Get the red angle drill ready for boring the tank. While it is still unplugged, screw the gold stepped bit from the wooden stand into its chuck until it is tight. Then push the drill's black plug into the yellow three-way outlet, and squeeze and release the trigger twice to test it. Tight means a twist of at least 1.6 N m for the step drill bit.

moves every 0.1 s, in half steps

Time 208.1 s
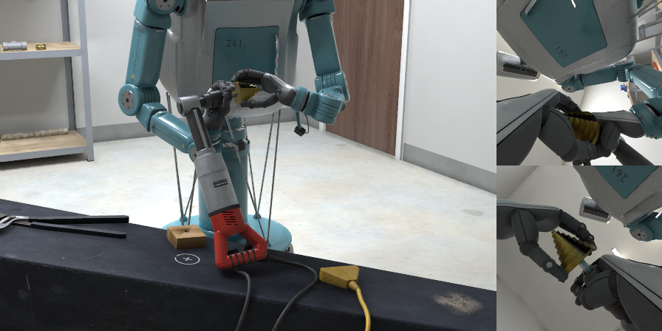C516 R488570673535457417487410541000t515552618i522554624m505539617e423587744 L495574689409511460537562431053t513487624i521419625m504419625e562582757

L499500496413514462500
L499500496412512460500
L499498496412512460500
L499498496412514460500e546466472
L497498497412514460500
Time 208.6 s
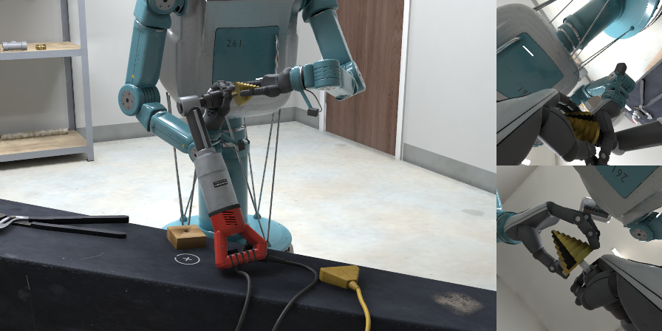C516 R488570673535457417487410541000t515552618i522554624m505539617e423587743 L495574689408513463534481408053t513487624i521419625m504420625e571574748

L497498497412512460500
L496498499410512462500t508449482
L496498499410514462500
L496498499414514463500
L496500499430510471500
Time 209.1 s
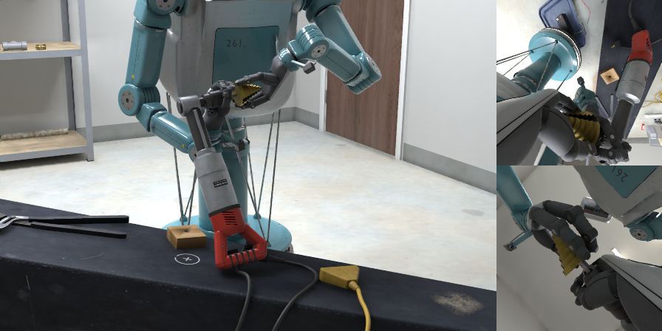C516 R488570673535457417487410541000t515552618i522554624m505539617e423587743 L495574689408516463505414449053t514487624i521419625m504420625e580569747

L496500499451506481500
L496498499473504490500
L496498499
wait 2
L497500500t503472495i499518497m501509498
Lt499500500i500501500m500501500
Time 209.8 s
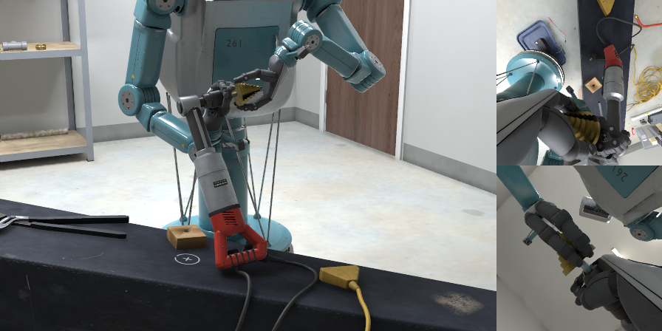C516 R488570672535457417487410541000t515552618i522554624m505539617e423587743 L495574689409516463495405471053t514488624i521419625m504420625e582568748

L497500500t500501500i500499500m500499500
L497498500503498503500t500501500i500498500m500498500
L500498500521496510500t501500500i500498500m500498500
L501498501545494520500t501501500i500497500m500497500
L501498501572488534500t501507499i500492500m500492500
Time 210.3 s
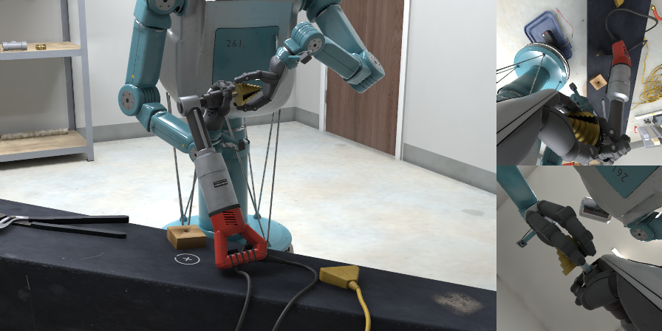C516 R489570673535457417487410541000t515552618i522554624m505539617e423587744 L495574689408516463502410456060t514492624i521416625m503417625e581569747

L501498501593484541500t501512499i500488500m501488500
L501498499601484547500t501507500i500492500m501492500
L501500499604484547500t501501500i500498500m500498500e459524506
L501502501604484547500i500502500m500501500
L500502503601484547500t500498500i501503500
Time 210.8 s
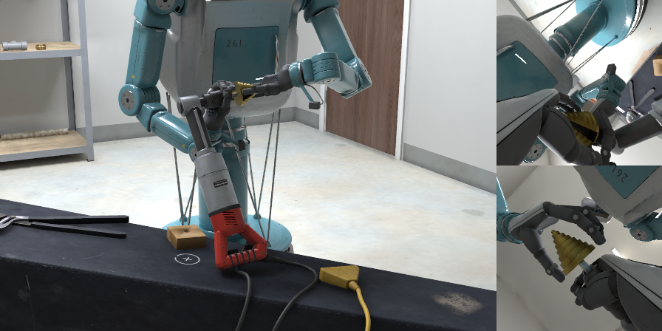C516 R489570673535457417487410541000t515552618i522554624m505538617e423587744 L495574689408513462536485408077t515499624i521407625m504408625e572574748

L500502500601484547500t500499500
L500500500603484545500
L500500503604484547500
L500502503604484547500
L500502503603484545500e465538579
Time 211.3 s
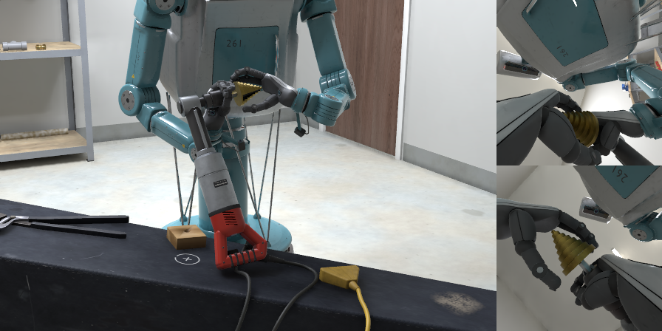C516 R489570673535457417487410541000t515552618i522554624m505538617e423587743 L495574689409511460533577446075t515498624i522409625m504408625e564583760

L500500503603484545500
L499500504604482547500
L499500504604482547500
L499500504604482547500
L499500501600484545500
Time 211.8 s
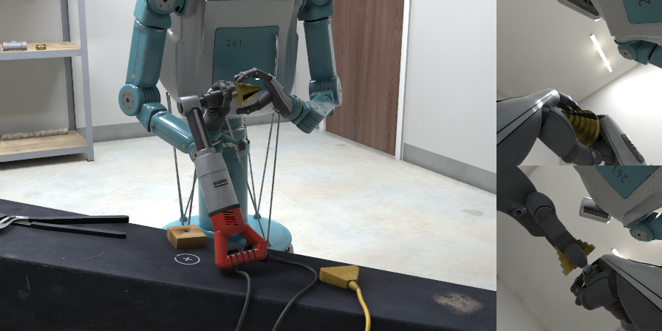C516 R489570673535457417487410542000t515552618i522554624m505538617e423587743 L495575689410513458501596528075t515498624i522409625m504408625e559589783

L497500503581486538500
L497500503559490526500
L499500501531494515500
hold
L501498501501498501500
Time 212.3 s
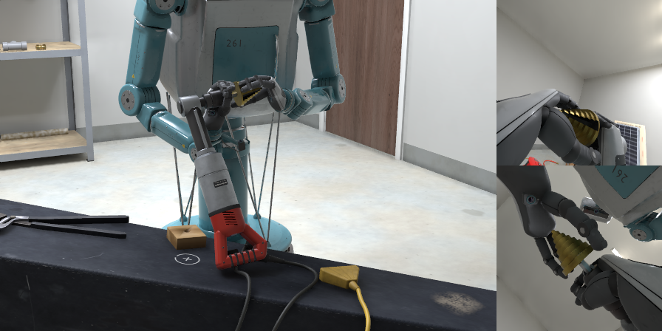C516 R489570673535457417487410542000t515552618i522554624m505538617e423587743 L495575689411514457475564572075t515498624i522409625m504408625e562589791

L501498501
hold
Lt500493500i500507500m500505500
L501498501
Lt500493500i500506500m500505500
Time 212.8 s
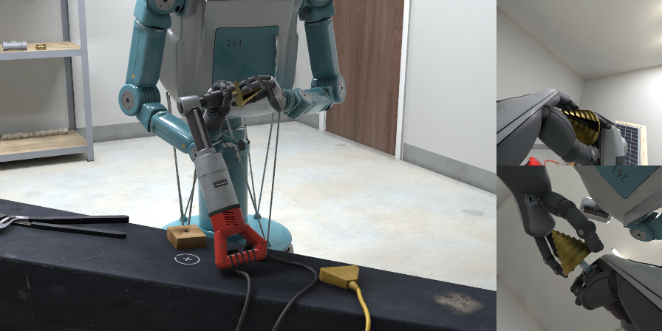C516 R489570673535457417487410541000t515552618i522554624m505538617e423587743 L495575689411514456475564572064t515493624i522414625m504413625e562589791

Lt500494500i500506500m500505500
L501500501t500495500i500501500m500505500
Lt500495500m500505500
L501500501489502494500t500501500m500505500
L501500501471506487500t500499500i499502500m500500499
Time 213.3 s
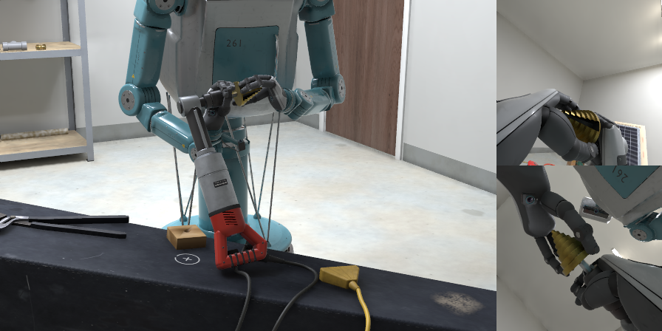C516 R489570673535457417487410541000t515552618i522554624m505538617e423587743 L495575689411514457477569569057t515489624i522415625m504418626e562589791

L500500500447510477500t501477497i499516499m500507498
L499500501423512466500t504455486i499531494m501515496e472504457
L500500500410514459500t506443474i499541488m501522494
L500498500404516456500t506444475
L500498500403516457500t506444474i500543487m501523494
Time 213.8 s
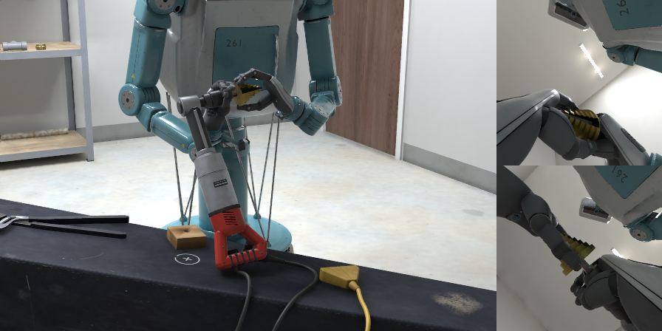C516 R488570673535457417487410541000t515552618i522554624m505538617e423587744 L495575689410512457511599505052t516484624i520416625m503419625e559588778

L499498501403516457500
L499498501403516457500
L500500503404516456500
L499500501404514456500e524468435
L499502501403514455500t513444473
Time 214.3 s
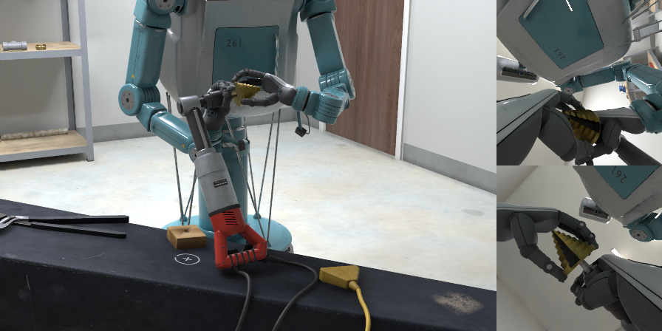C516 R488570673535457417487410542000t515552618i522554624m505538617e423587744 L495574689409510460536565433050t510484624i529418625m504419625e564581757

L500502500407514456500
L500504500416512459500
L500504500426508463500t515444472i491542486m500523493
L500504500437506469500
L500506500448506475500t517444472i489542486
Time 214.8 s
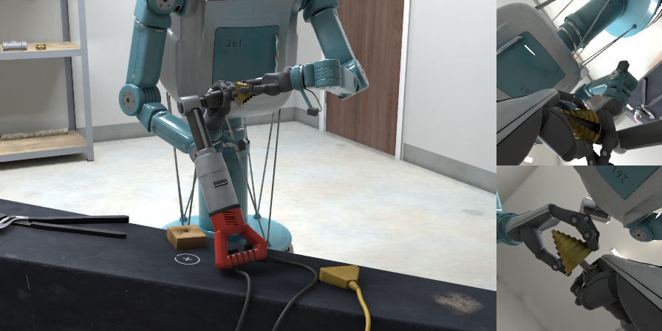C516 R489570673535456417487410542000t515552618i522554624m505538617e423587743 L495573689408511463535486407048t508483624i536420625m504420625e572574748

Rt509536471 L501508499458504480500t518444472i485542485
L501508499463502482500e508498500
L501508499468502484500t518444472
L501508499469502485500
L501510499471502487500
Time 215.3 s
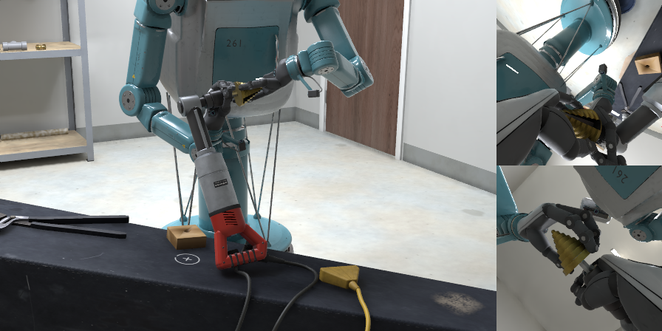C516 R489570673534456417487410542000t515552618i522554624m505538617e423588743 L495572690408512464527453416050t516485624i528418625m501422625e574572747

L503510497471502484500t514442471m504519495
L501510496471502484500t505443472i492540487m503518494
L501512496469502485500
L503510497469502485500
L501506499469504485500
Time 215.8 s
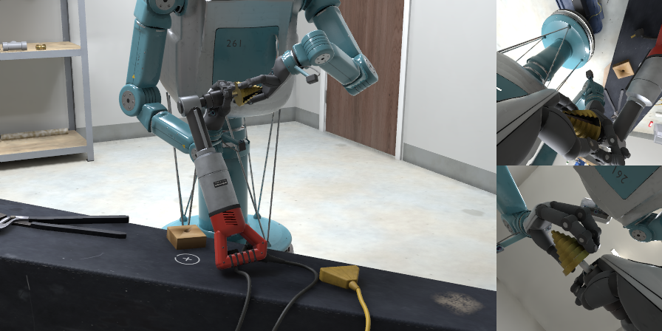C516 R489570673534456417487410542000t515552618i522554624m505538617e423588743 L495573689408514463517430431051t519486624i517417625m500422625e577571747

L501506499469504485500
L501506499469504485500
L501506499468502484500
L501506499468502484500t499442472i504542487
L503506497466504485500
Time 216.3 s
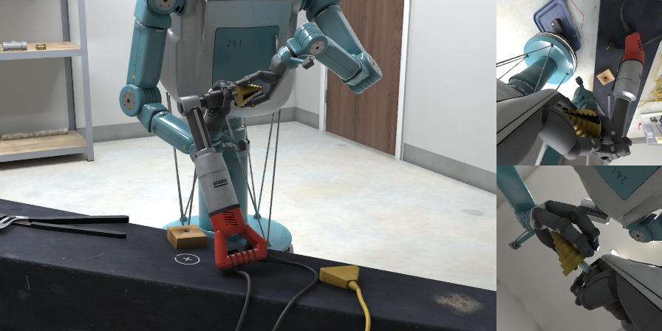C516 R489570673534455417487411543000t515552618i522553624m505538617e423588743 L495573690408515463505413452051t522486624i518417625m501422624e580569747

L503506497466504485500
L501506499468504484500t500442473i501541488
L501504499475502488500
L503502500486500494500
hold
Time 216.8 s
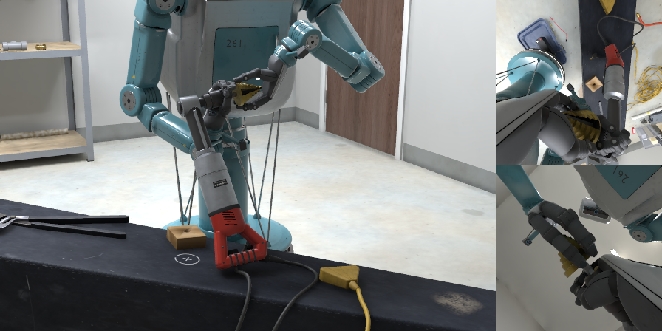C516 R489569673534456417487410542000t515553618i522553624m505538617e424588743 L494573690409516463495405470052t515486624i522418625m502421625e582569747

hold
R501492499500500500500 Lt507442473i499540488m502521494
hold
hold
Li495538489
